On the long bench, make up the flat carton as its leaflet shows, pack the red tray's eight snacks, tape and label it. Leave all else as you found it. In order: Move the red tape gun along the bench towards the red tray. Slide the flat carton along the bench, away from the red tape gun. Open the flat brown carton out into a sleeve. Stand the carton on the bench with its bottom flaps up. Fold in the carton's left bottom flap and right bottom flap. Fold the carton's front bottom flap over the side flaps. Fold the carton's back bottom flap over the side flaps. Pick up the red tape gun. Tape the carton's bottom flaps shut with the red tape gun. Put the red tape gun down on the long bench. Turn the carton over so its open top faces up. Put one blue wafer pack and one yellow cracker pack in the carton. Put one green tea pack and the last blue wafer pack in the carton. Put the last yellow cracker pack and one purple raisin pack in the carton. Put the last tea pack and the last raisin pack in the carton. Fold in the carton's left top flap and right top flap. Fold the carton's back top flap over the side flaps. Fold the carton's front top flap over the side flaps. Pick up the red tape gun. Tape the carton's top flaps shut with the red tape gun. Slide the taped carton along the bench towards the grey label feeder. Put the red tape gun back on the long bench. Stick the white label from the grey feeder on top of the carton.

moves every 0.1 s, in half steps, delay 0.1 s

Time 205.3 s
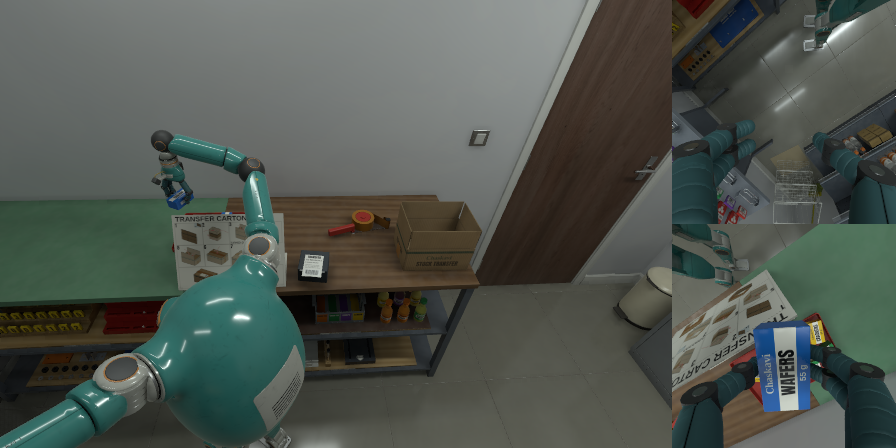C541 R360708511500600500409500541042t500470645i512529646m488530646e433676512 L297714316500600501584500445062t500540646i512461646m488461646e350677272

R438484407500510500500e434478467 L494502389498458500500
R444482416498508500500e438484466 L495500399498462500500
R451482426498506500500 L496498414500468502500
R458488437500506500500 L497500426500472502500
R466490447 L496500438498478500500
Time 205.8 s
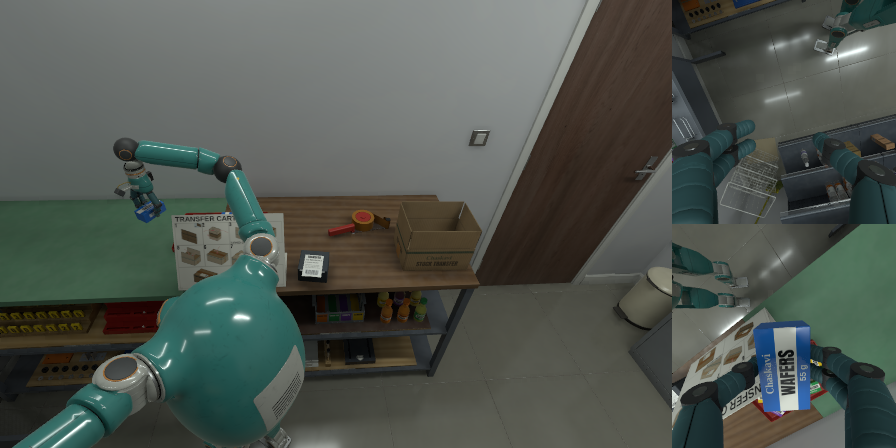C541 R345703487501600500412500548042t500470645i512529646m488530646e415669502 L295714288500600501598500479062t500540646i512461646m488461646e362678265

R471490458500504502500 L498500448498482500500
R480494473 L498500466498486500500
R493498487
L500500500
hold
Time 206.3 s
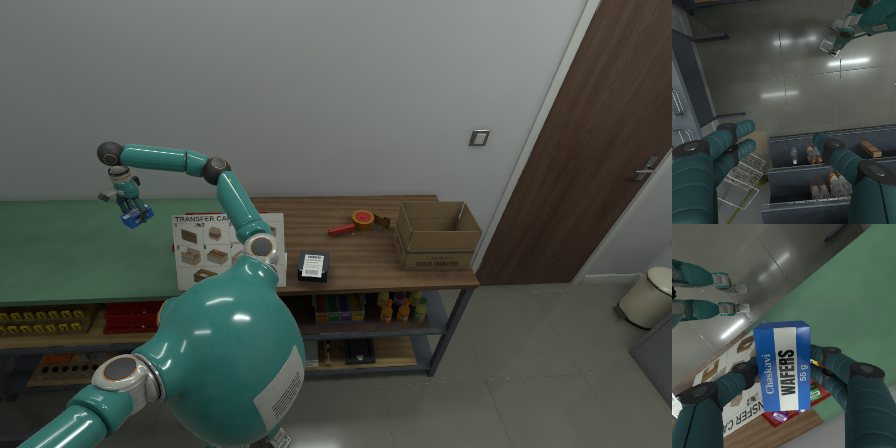C541 R339702479500600501414499550042t500470645i512529646m488530646e408668497 L295714278500600500600500491062t500540646i512461646m488461646e365677264

L500500500
hold
hold
B500499495
B499499486
B498498476
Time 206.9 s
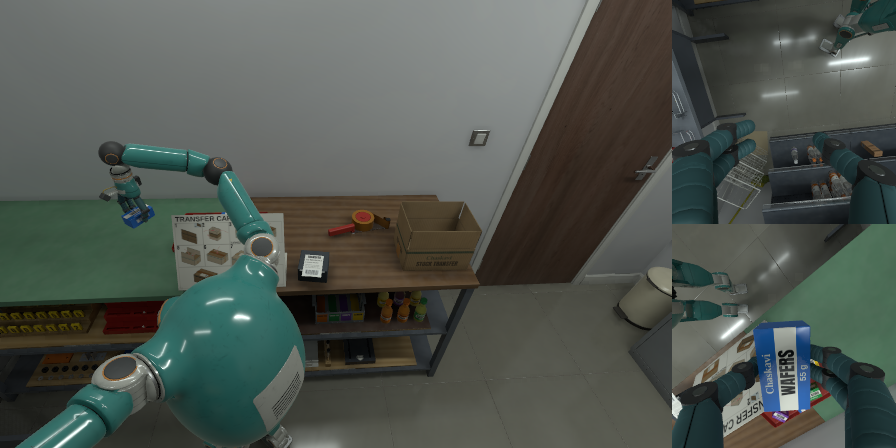C541 R341702480500600501414499551042t500470645i512529646m488530646e409668497 L294714280500600500600500490062t500540646i512461646m488461646e364677265

B497497467
B497496458
B496495450
B495495443
B495494436
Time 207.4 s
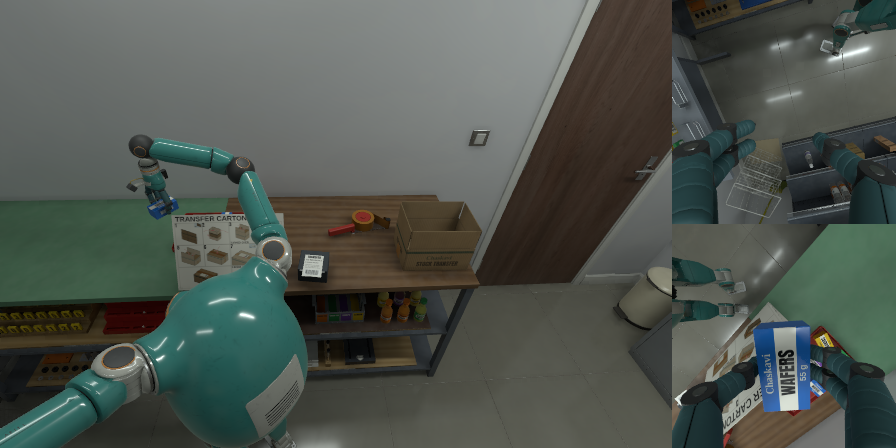C541 R359702493500600501423499564042t500470645i512529646m488530646e427668500 L282714303500600500597500475062t500540646i512461646m488461646e351677275

B495494431
B494494427
B493493423
B494493421
B494493422
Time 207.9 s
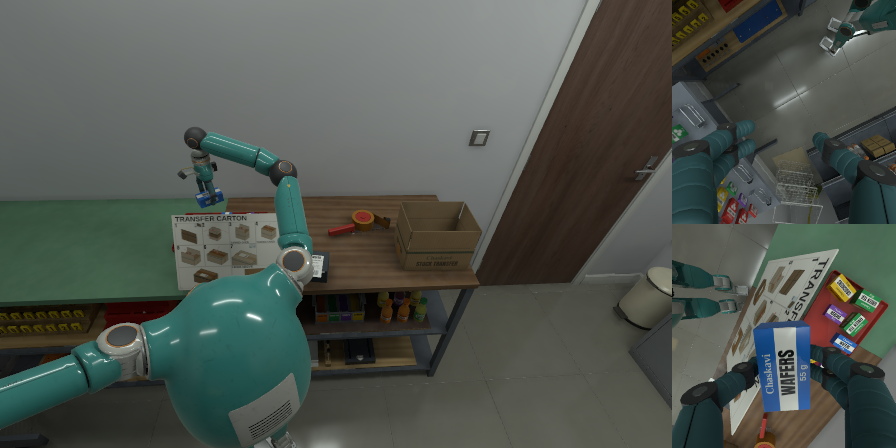C541 R397702509500600501444499583042t500470645i512529646m488530646e463668497 L270714347500600499586500449062t500540646i512461646m488461646e329677301

B494493422
B494493424
B494494427
B494494431
B495494436
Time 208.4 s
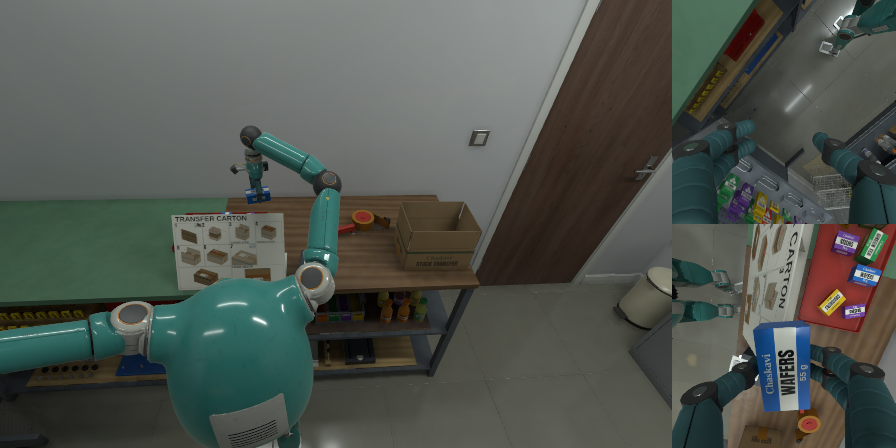C541 R440702514500600501470499595042t500470645i512529646m488530646e499668483 L271714396500600499568500426062t500540646i512461646m488461646e314677335

B495495443
B496495451
B497496459
B498497468
B498498476
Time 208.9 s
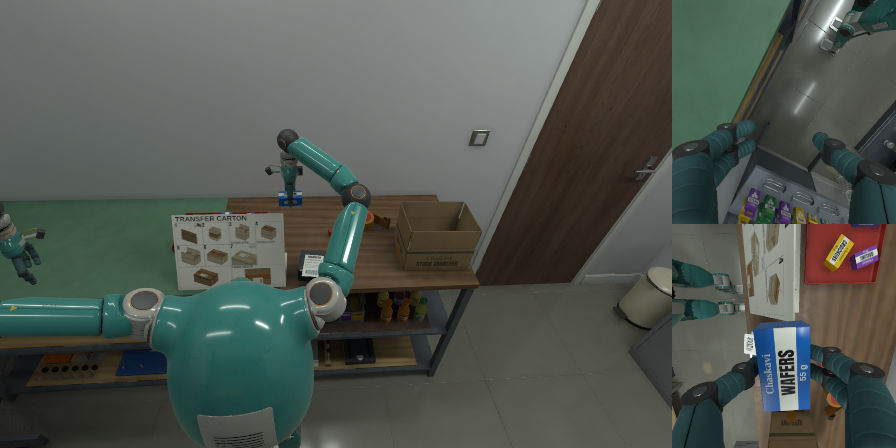C541 R468702510500600501489499599042t500470645i512529646m488530646e522668466 L280714427500600499552500415062t500540646i512461646m488461646e310677361

B499499486
B500500494
B500499494
B501498485
B502498474
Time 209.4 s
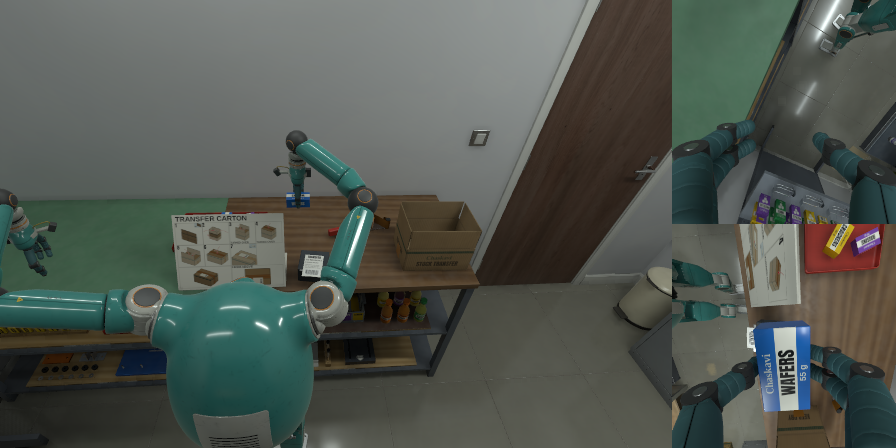C541 R474702508500600501494499600042t500470645i512529646m488530646e527668461 L283714434500600500548500412062t500540646i512461646m488461646e310677368

B503497465
B504496457
B505495449
B505494441
B505493435
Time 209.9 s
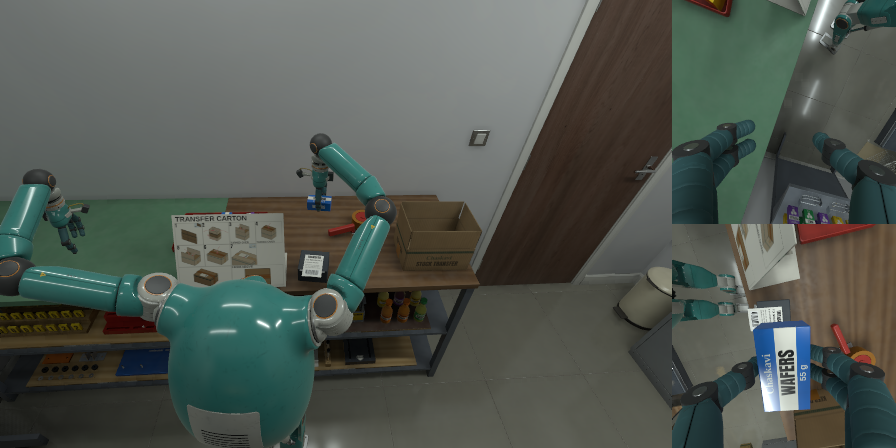C541 R497702503500600501510499599042t500470645i512529646m488530646e540668451 L295714462500600500533500406062t500540646i512461646m488461646e311677389

B505493430
B506493426
B506493423
B506493421
B506492421
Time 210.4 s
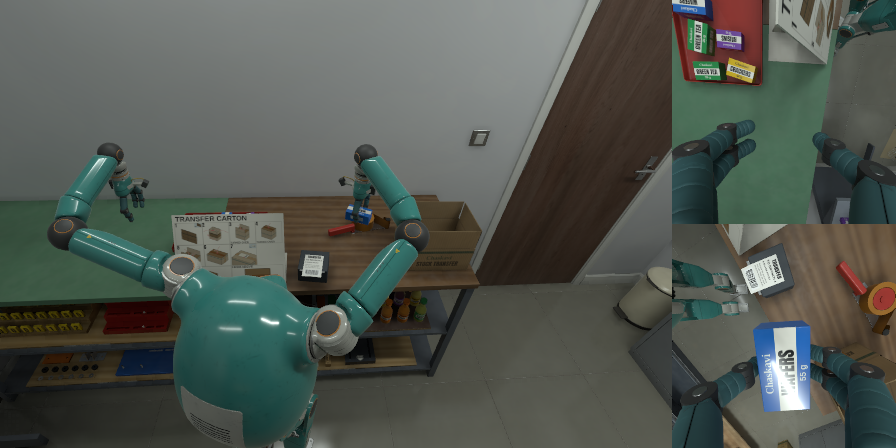C541 R532702487500600501538499593042t500470645i512529646m488530646e559668425 L328714503500600500505500400062t500540646i512461646m488461646e322677428

B507492422
B506493425
B506493428
B505493433
B505494438
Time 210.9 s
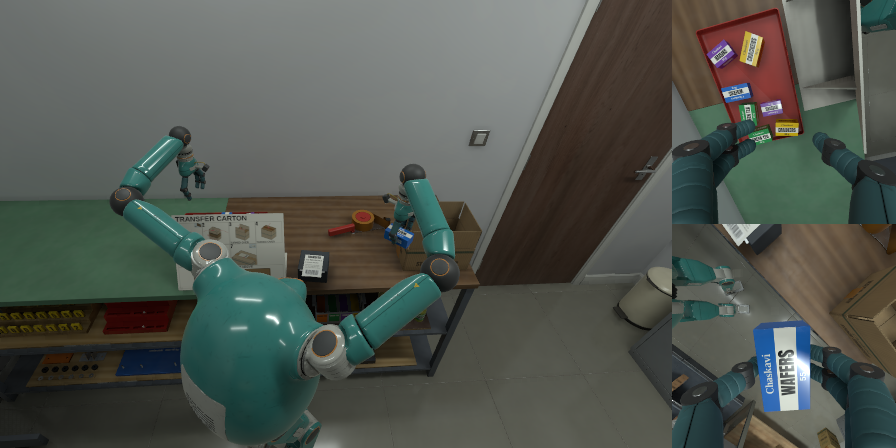C541 R563702460500600500563499578042t500470645i512529646m488530646e570668393 L372714535499600500476500403062t500540646i512461646m488461646e345677465

B505495444
B504496453
R498500502498500500500 B503496461
R498498500 B502497469
B502498478
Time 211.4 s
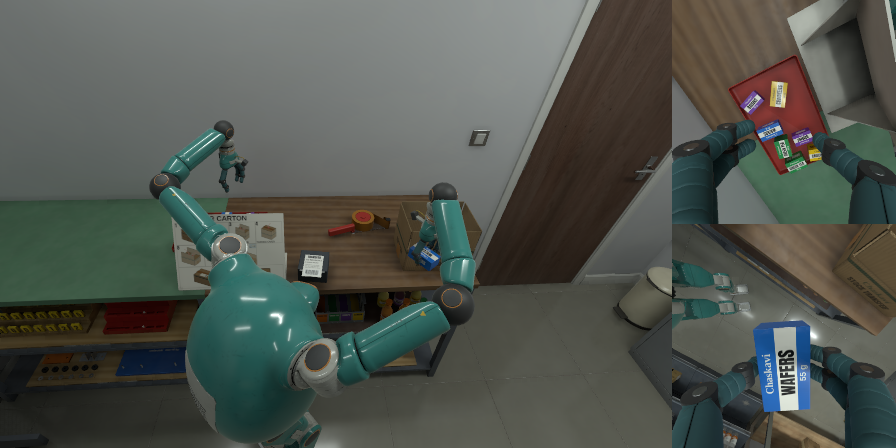C541 R579702439500600500576500564042t500470645i512529646m488530646e573668369 L405714548499600500458500409062t500540646i512461646m488461646e367677486

B501499488
hold
hold
hold
hold
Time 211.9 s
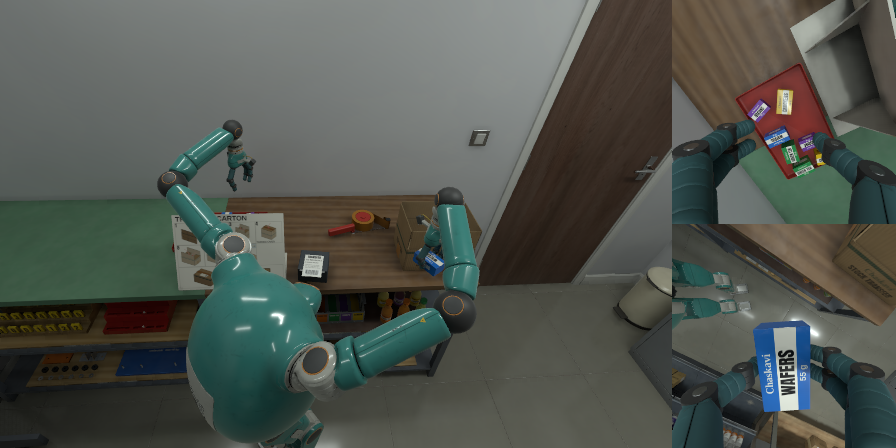C541 R580701435500600500578500562042t500470645i512529646m488530646e572668365 L410714549500600500456500410062t500540646i512461646m488461646e372677489

hold
L498526501
L496554501
L495576504
L495588504
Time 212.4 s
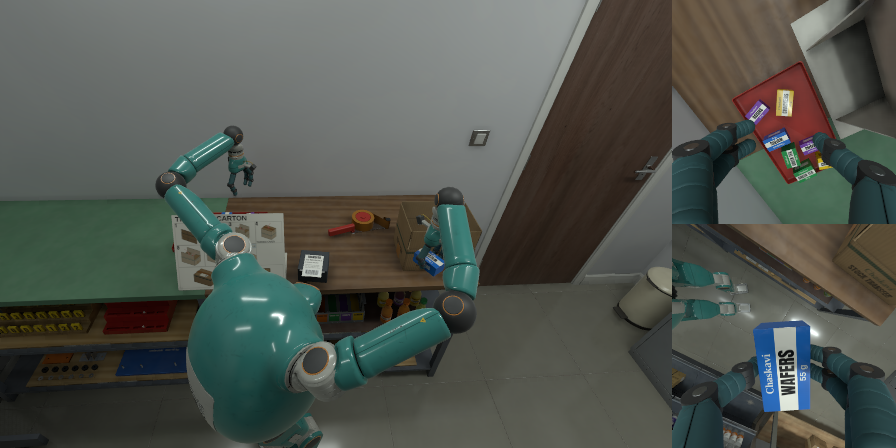C541 R580702435500600500578500562042t500470645i512529646m488530646e572668365 L410722550499600500455500410062t500540646i512461646m488461646e371677488

L495598504500498500500
L495602504
L495598504
L497586503
L496574501e503510510
